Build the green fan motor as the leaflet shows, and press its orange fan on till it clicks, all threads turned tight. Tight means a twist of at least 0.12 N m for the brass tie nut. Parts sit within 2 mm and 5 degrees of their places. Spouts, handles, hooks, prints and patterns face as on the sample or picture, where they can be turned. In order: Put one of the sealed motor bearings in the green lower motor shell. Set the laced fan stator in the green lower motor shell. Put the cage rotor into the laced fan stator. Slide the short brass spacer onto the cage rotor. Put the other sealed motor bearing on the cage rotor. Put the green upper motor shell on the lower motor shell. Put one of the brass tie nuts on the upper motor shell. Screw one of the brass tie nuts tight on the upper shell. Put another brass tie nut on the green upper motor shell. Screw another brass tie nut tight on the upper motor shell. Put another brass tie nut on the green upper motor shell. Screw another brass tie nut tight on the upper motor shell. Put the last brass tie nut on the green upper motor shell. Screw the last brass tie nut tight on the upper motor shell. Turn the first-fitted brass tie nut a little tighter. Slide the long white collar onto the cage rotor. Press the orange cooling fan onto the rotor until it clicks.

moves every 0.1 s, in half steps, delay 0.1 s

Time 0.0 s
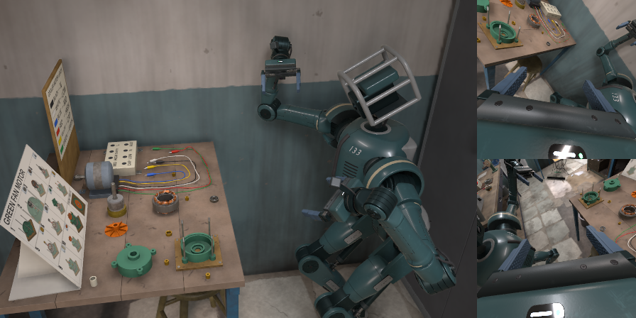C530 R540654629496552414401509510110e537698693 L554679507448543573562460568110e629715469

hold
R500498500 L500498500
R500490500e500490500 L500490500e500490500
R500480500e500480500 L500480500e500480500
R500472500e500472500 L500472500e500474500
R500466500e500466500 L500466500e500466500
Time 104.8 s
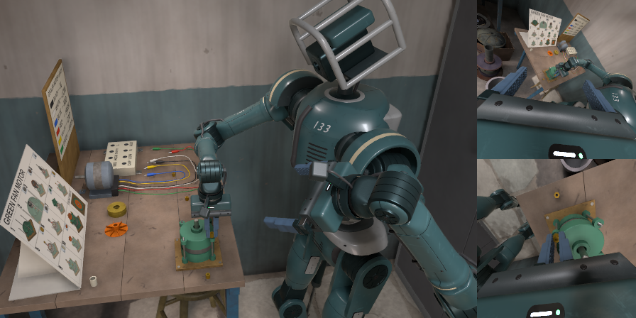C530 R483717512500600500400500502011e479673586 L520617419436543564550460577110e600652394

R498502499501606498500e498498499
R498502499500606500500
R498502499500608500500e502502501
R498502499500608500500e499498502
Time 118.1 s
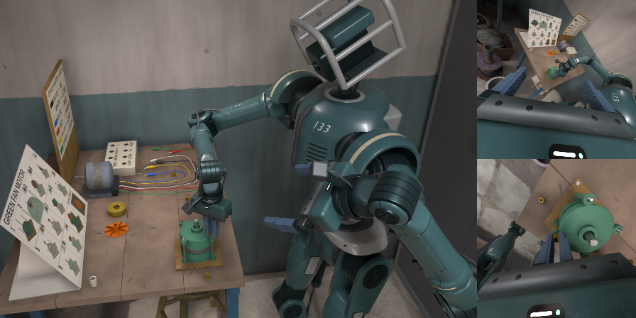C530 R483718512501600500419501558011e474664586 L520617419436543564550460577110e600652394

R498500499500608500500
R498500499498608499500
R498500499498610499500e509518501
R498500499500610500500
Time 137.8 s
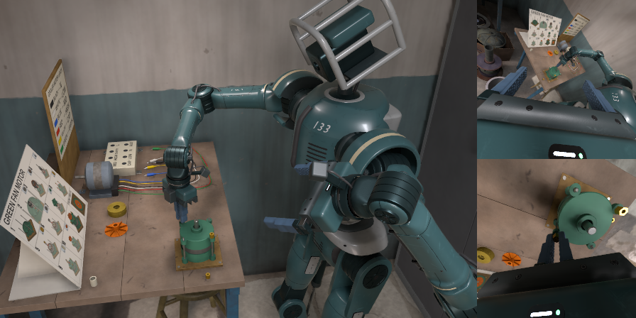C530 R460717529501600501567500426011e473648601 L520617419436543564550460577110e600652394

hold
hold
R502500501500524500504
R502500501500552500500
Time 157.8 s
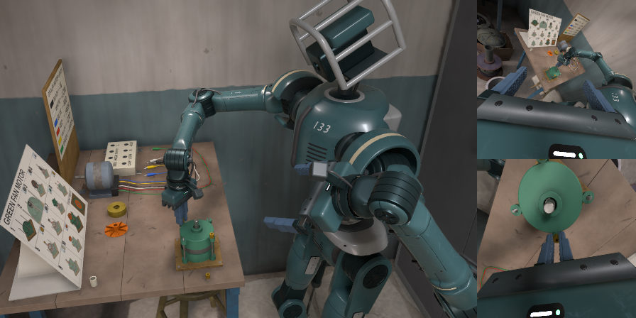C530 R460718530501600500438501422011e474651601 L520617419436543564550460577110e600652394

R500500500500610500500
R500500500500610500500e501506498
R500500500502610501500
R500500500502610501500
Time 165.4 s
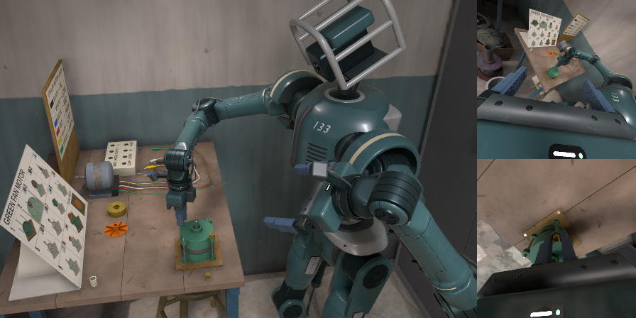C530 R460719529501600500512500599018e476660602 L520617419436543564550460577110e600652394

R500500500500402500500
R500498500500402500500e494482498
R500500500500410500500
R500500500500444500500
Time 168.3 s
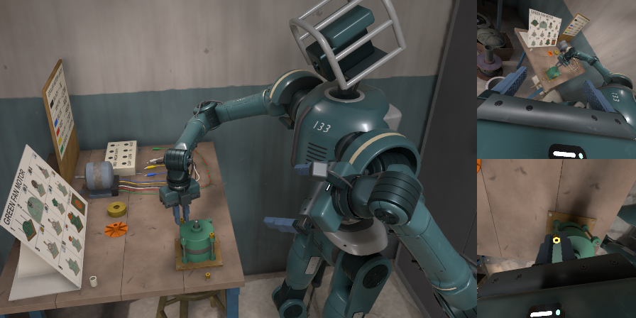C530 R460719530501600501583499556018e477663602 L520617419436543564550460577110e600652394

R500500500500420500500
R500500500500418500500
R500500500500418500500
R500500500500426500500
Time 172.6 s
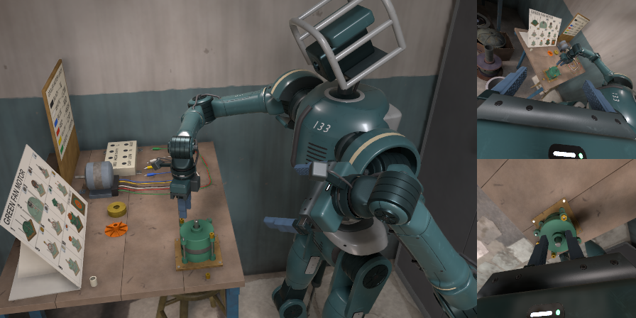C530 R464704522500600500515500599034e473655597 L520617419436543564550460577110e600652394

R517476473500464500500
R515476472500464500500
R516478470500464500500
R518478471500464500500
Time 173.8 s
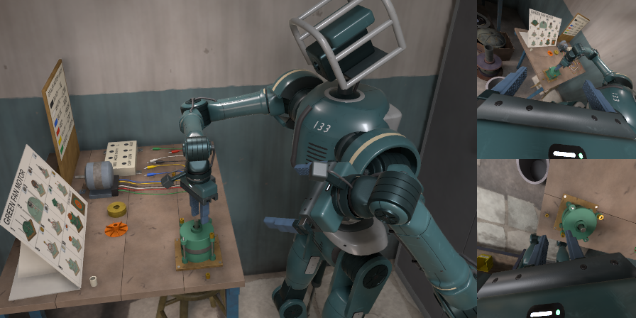C530 R476696502500600500436500577034e470650576 L520617419436543564550460577110e600652394

R512532481500464500500
R510536485500464500500
R507540488500464500500
R505540489500464500500
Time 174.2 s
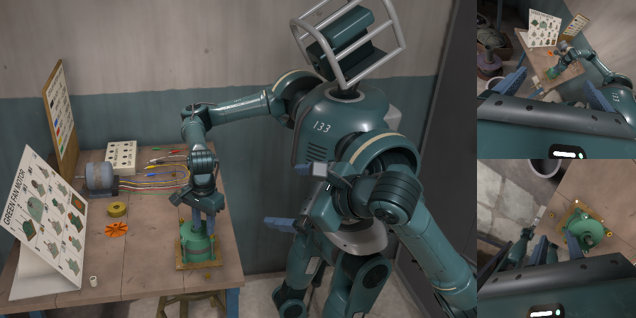C530 R478703498500600501417500556034e470652572 L520617419436543564550460577110e600652394

R505540492500464500500
R504538493500464500500
R503540495500464500500
R503540495500464500500
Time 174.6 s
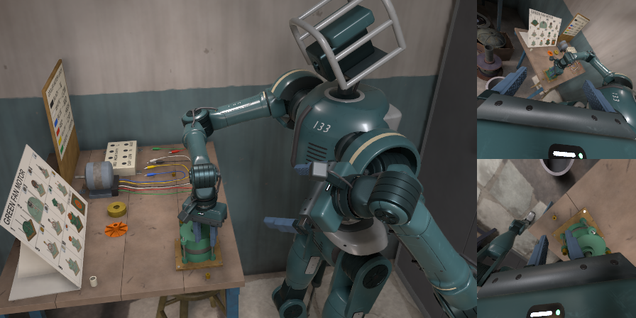C530 R479712496500600501405500531034e471655570 L520617419436543564550460577110e600652394

R502540497500464500500
R500540496500464500500
R502540497499464502500
R501540498500464500500
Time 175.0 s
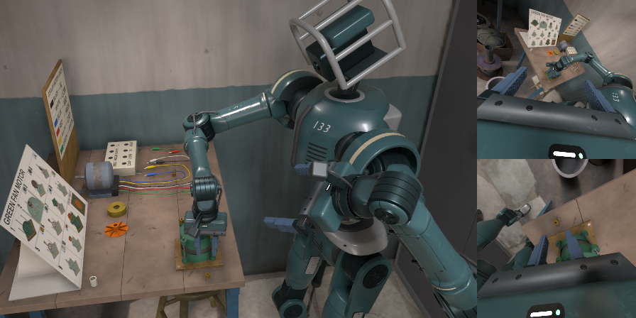C530 R480721496500600501400500503034e472658569 L520617419436543564550460577110e600652394

R501540498500464500500
R501540498500464500500
R500540500500464500500
R500536500500466500500
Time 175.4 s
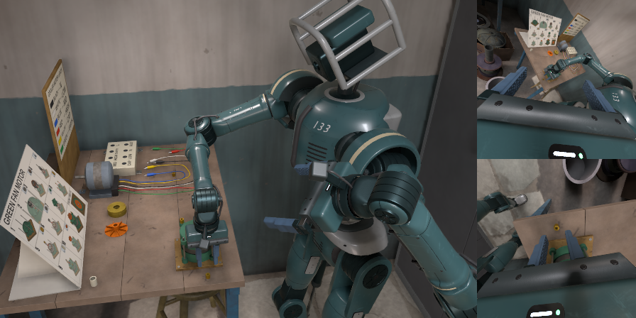C530 R480730495500600501403500475034e473661568 L520617419436543564550460577110e600652394

R500530500500472500500
R500518500500484500500
hold
hold
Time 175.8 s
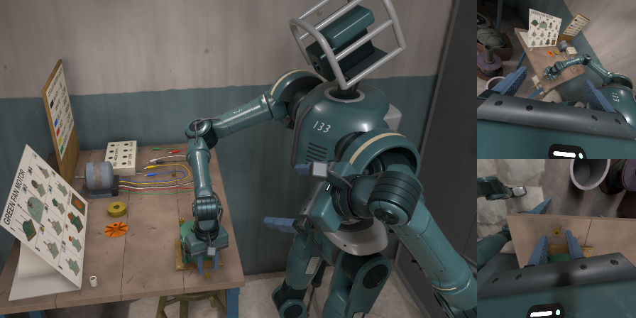C530 R480735495500600501409500459034e474663567 L520617419436543564550460577110e600652394

hold
R498510499
R499518497498502499500
R501522498
R500520500500502500486
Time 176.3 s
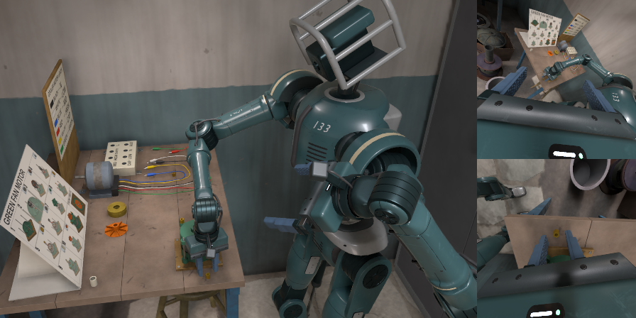C530 R480737495500600500409500460034e474664567 L520617419436543564550460577110e600652394

R500516500
R500512500500500500500
hold
hold
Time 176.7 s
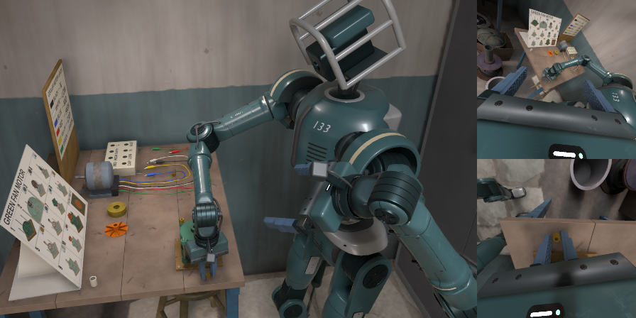C530 R480741495500600500408501460020e475666567 L520617419436543564550460577110e600652394

R500500500500500500479
hold
hold
hold
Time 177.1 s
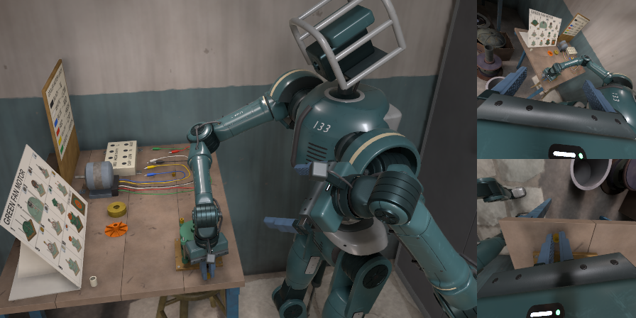C530 R480741495501600500408501460011e475666567 L520617419436543564550460577110e600652394

hold
hold
R500484500
R500466500500498500500
R500446504500490500500
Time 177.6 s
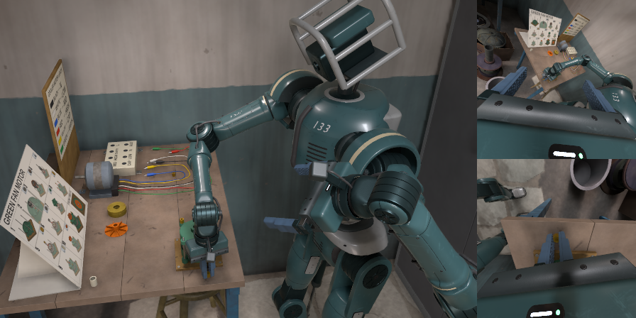C530 R480739495500600500408500460011e475666567 L519617419436543564550460577110e600652394

R500432512500482500500
R499420523500474500500
R502414534500468500500
R502414546500466500500
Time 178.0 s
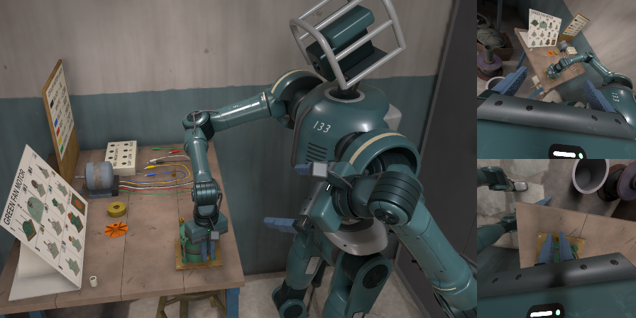C530 R480723499500600499416500446011e472658571 L520617419436543564550460577110e600652394

R500420557503464499500
R499428566503464499500
R499436573501466498500
R499448580501466498500
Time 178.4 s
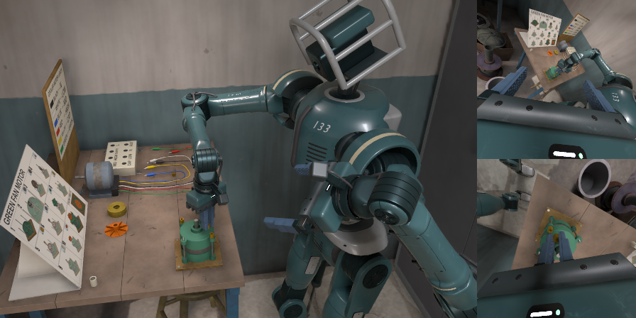C530 R480706512500600500434500425011e469647584 L520617419436543564550460577110e600652394

R499464584503464499500
R500506575502466501500
R500544559500468500500
R501560536501472498500
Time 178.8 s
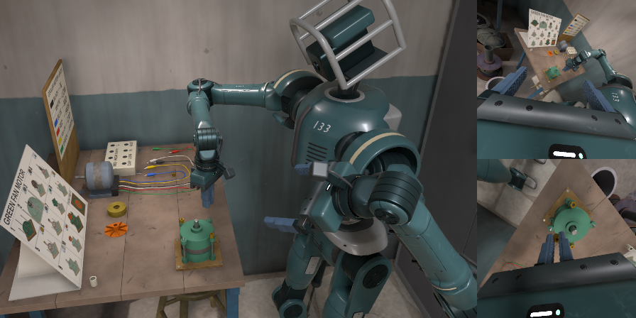C530 R480702529500600500456500410011e473643601 L520617419436543564550460577110e600652394

R499556516500478500500
R500542504500486500500
R500528500500490500500
R500514500
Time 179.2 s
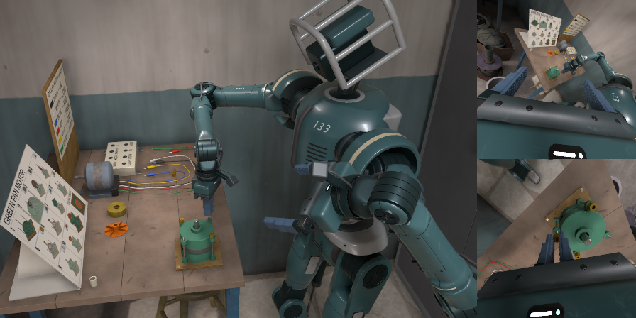C530 R480713532501600500470500405011e475648606 L520617419436543564550460577110e600652394

R500504500
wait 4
R500502500
R498506499
R498510499
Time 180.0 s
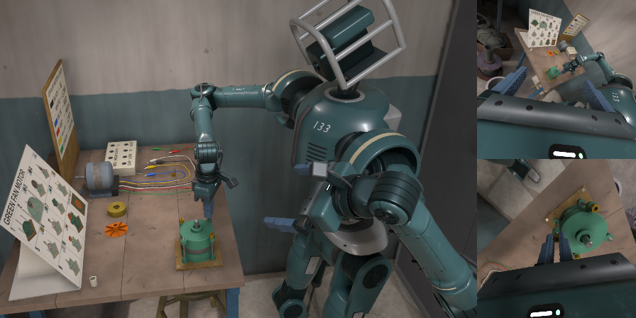C530 R480714532501600500471500404011e475649606 L520617419436543564550460577110e600652394

R500510500
R500510500
R500512500
hold
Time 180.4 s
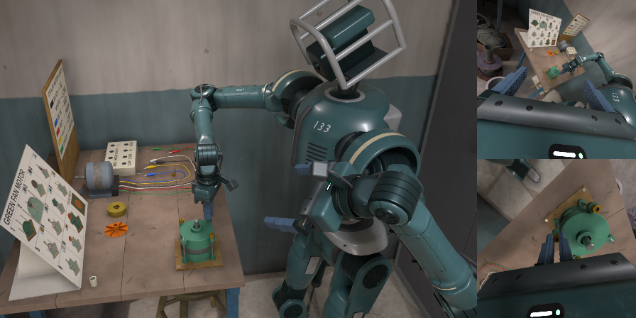C530 R480717532501600500471500404011e475650606 L520617419436543564550460577110e600652394

hold
R500500500
hold
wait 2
R498502499500524500504
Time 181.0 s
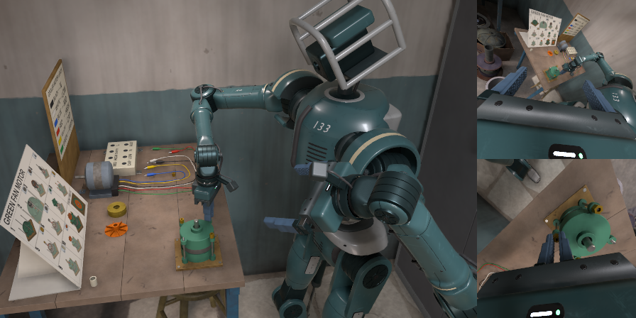C530 R480717532501600500471500404011e475650606 L520617419436543564550460577110e600652394

R498502499500552500500
R498502499500578500500
R498502499500596500500
R498502499500604500500
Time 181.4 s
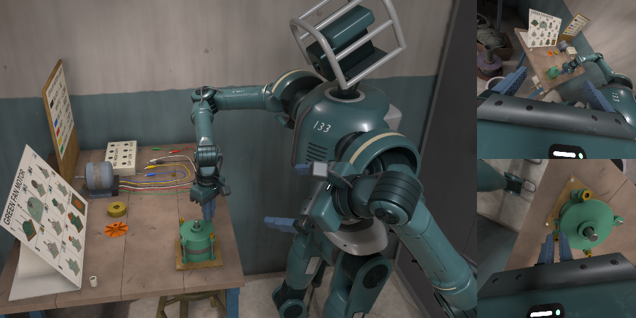C530 R480717532501600500432501427011e476652606 L520617419436543564550460577110e600652394

R498502499500606500500
R498502499500606500500
R498502499499606502500e503510499
R498502499499608502500
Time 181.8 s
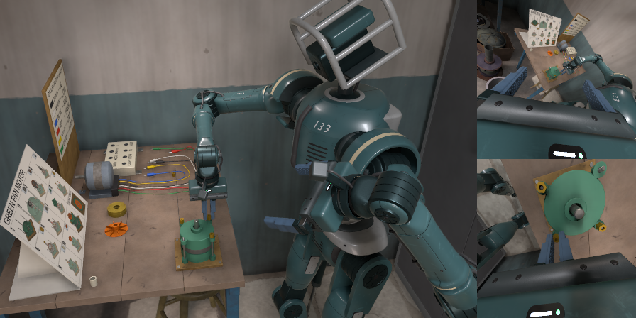C530 R480717532501600501400501498011e477655606 L520617419436543564550460577110e600652394

R498502499500608500500
R498502499500606500500
R500502500499606502500
R500502500499606502500
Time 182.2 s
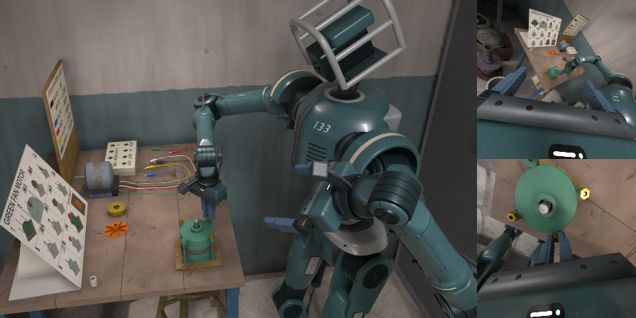C530 R480717532501600501430500572011e478658606 L520617419436543564550460577110e600652394

R500502500500604500500e504512500
R500502500500604500500
R500502500500606500500
R500502500500606500500
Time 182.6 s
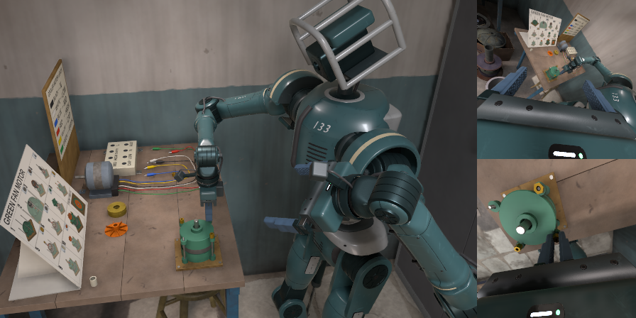C530 R480717532501600501503499600011e479661607 L520617419436543564550460577110e600652394

R500502500500606500500
R500502500500606500500
R500502500500598500500e506512499
R500502500500560500500
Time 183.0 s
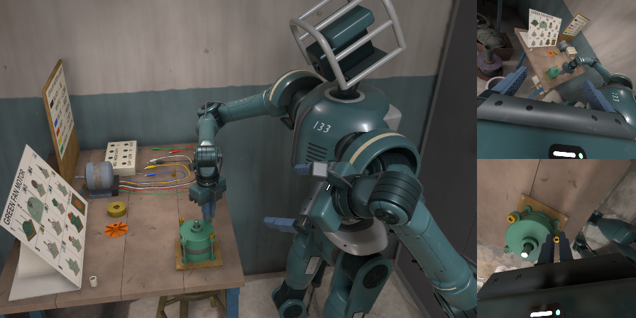C530 R480717532501600501574499567011e481666606 L520617419436543564550460577110e600652394

R500502500500522500500
hold
hold
R500502500500474500510
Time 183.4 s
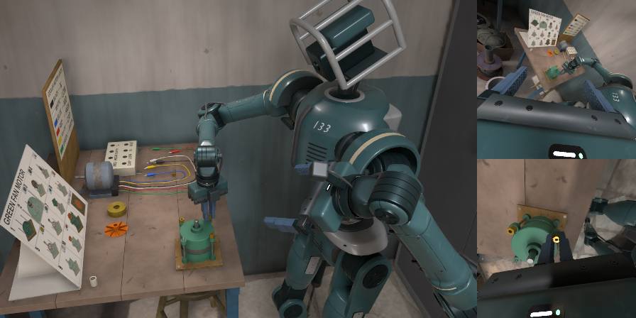C530 R480717532501600501585499552011e481666606 L520617419436543564550460577110e600652394

R500502500500446500507
R498502499500420500500
R498500499500400500500
R500500500500392500500
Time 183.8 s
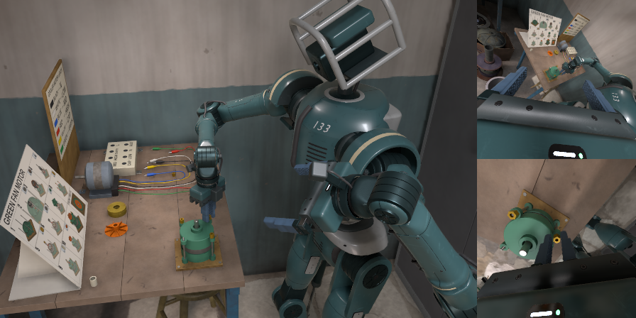C530 R480718532501600501552499585018e480665606 L520617419436543564550460577110e600652394

R500500500500390500500
R501500498500390500500
R500498500500392500500
R500498500500392500500e492478502
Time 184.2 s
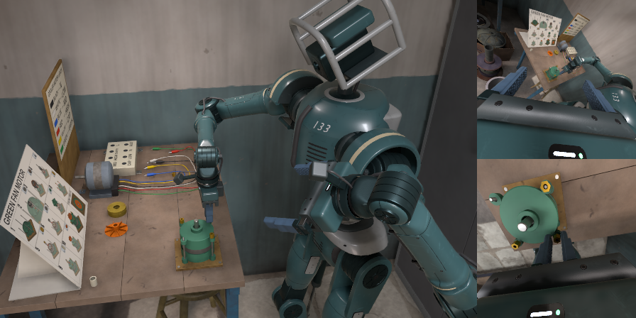C530 R480718532501600501472499596018e479662606 L520617419436543564550460577110e600652394

R500500500500390500500
R500500500500390500500
R500500500500392500500
R500500500500392500500
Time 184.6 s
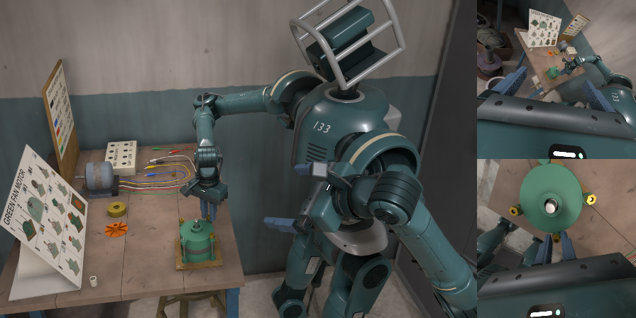C530 R480717532501600500410500543018e477657606 L520617419436543564550460577110e600652394

R500500500500390500500
R500500500500390500500
R500500500500390500500e496482500
R500498500500390500500
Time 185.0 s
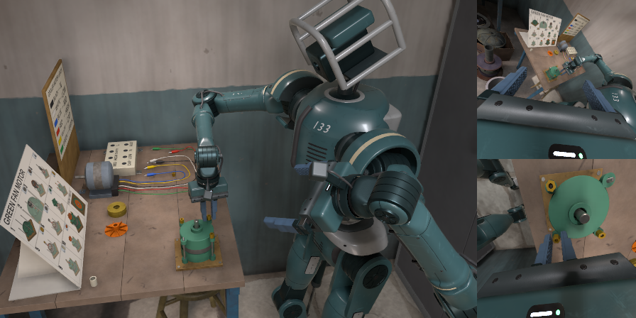C530 R480718532501600500407501462018e477655606 L520617419436543564550460577110e600652394

R500500500501392498500
R500500500503392499500
R500500500500390500500
R500500500500390500500e496482500
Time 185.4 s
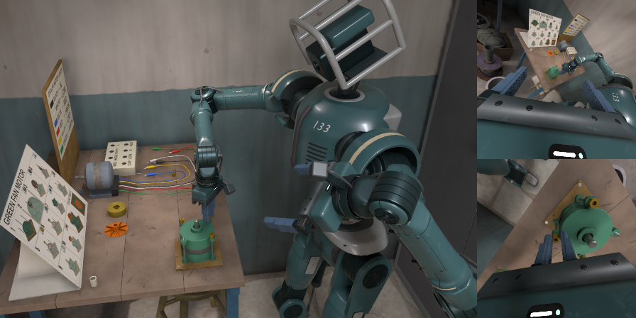C530 R480717532501600501466501406018e476651605 L520617419436543564550460577110e600652394

R500500500500392500500
R500500500500392500500
R500500500500390500500
R500500500500390500500
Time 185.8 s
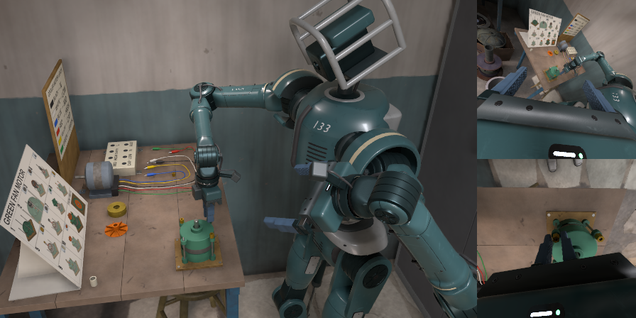C530 R480717532501600500547500412018e475648605 L520617419436543564550460577110e600652394

R500500500500398500500
R500500500502438501500
R500500500502478501500
R500500500500496500500
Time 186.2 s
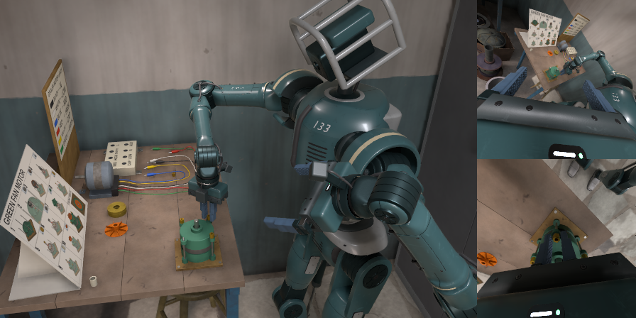C530 R480717532501600501588500453018e474646605 L520617419436543564550460577110e600652394

hold
R500500500500506500489
R500500500500526500500
R500500500500550500500e500500500
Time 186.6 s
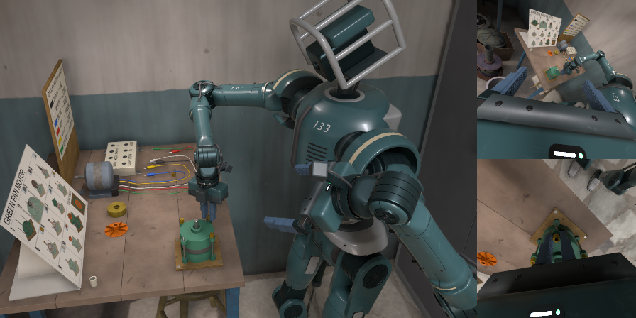C530 R480717532501600500586500450012e474646605 L520617419436543564550460577110e600652394

R500500500500578500500
R500500500500598500500
R500500500498606499500
R500500500498608499504
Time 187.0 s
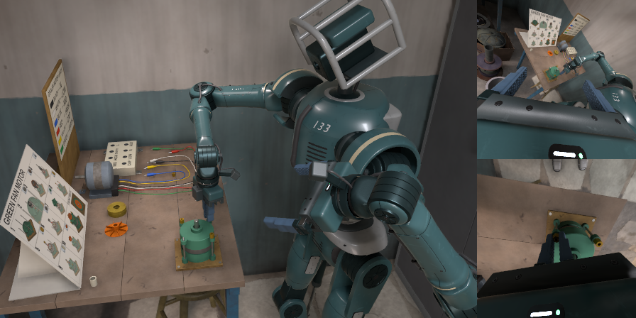C530 R480717532501600501540500409011e475648605 L519617419436543564550460577110e599652394

R501500498500610500500
R501500498500610500500e502510501
R501500498499610502500
R501500498499604502500
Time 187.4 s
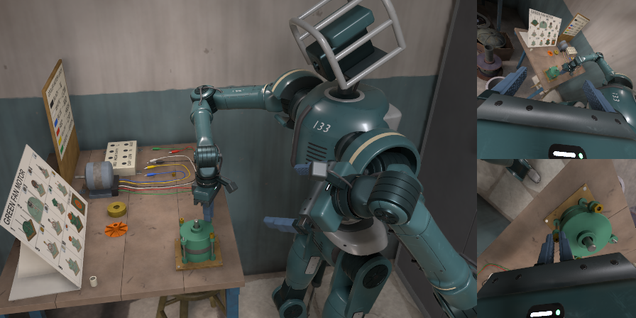C530 R480717532501600501459501409011e475651605 L519617419436543564550460577110e599652394

R501500498498578499500
R501500498498550499500
R499500497499538502500
R499500497499536502500
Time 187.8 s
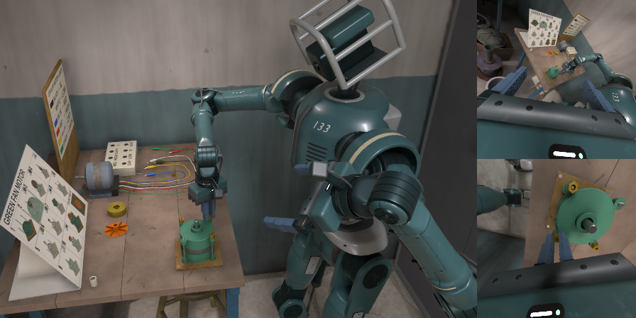C530 R480717532501600501418501442011e476653606 L520617419436543564550460577110e600652394

R499500497497536501500
R499500497497540501500
R499500497500566500500e500502500
R499500497500594500500
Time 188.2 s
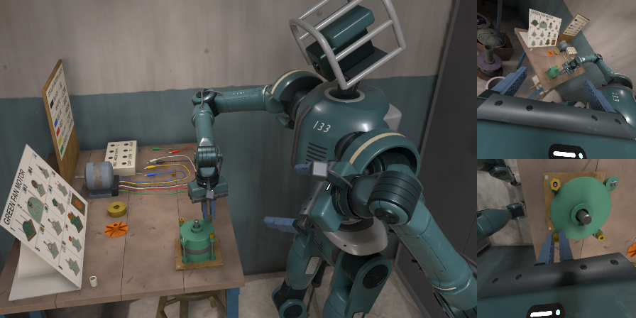C530 R480717532501600501404501471011e477654606 L520617419436543564550460577110e600652394

R499500497499606502500
R499500497499610502500
R499500497499610502500
R499500497499608502500
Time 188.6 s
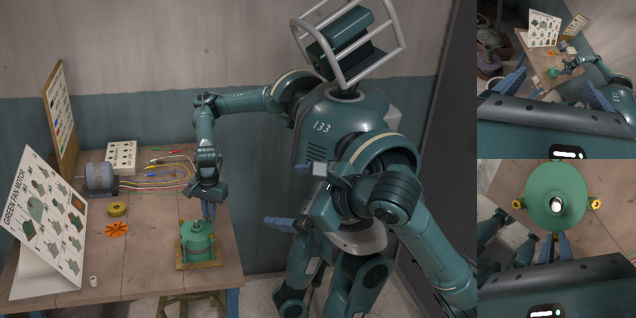C530 R480717532501600501413501550011e477657606 L520617419436543564550460577110e600652394

R499500497499608502500e504512500
R498500499499610502500
R498500499499610502500
R498500499499608502500
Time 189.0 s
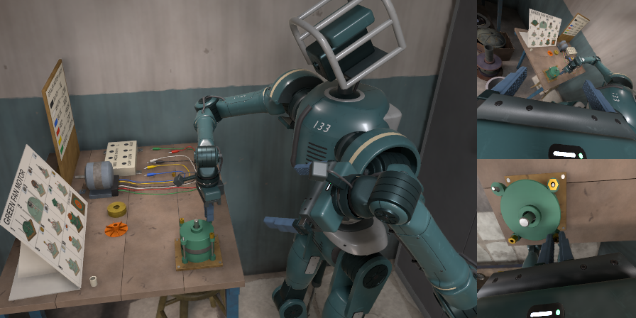C530 R480718532501600500479500598011e479660607 L520617419436543564550460577110e600652394

R498500499500608500500
R498500499500608500500e504512498
R498500499500610500500
R498500499500602500500
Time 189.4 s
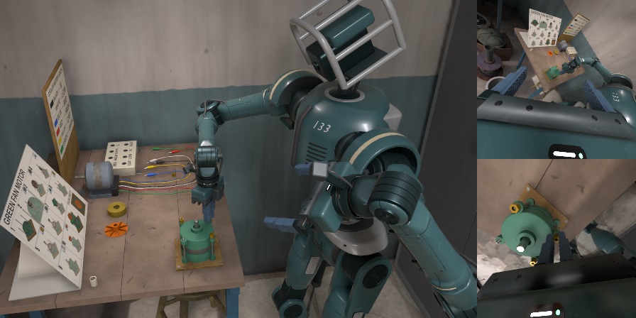C530 R480718532501600500558499582011e480664607 L520617419436543564550460577110e600652394

R498500499500562500500
R500500500500522500500
hold
hold
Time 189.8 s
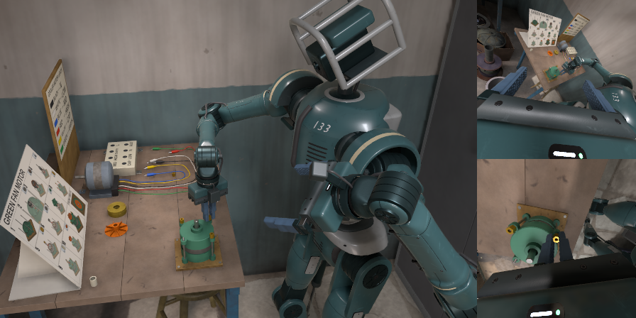C530 R480718532501600500584499554011e481667607 L520617419436543564550460577110e600652394

R500500500500474500510
R500500500500446500507
R500500500500420500500
R500500500500402500500
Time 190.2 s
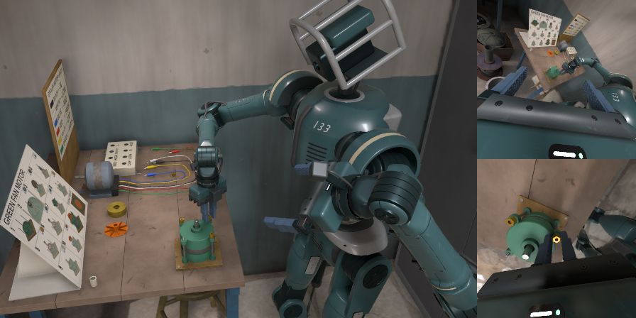C530 R480718532501600500566499575018e481666607 L520617419436543564550460577110e600652394

R500500500500392500500
R500500500500390500500
R500500500500392500500e491478499
R500500500500392500500
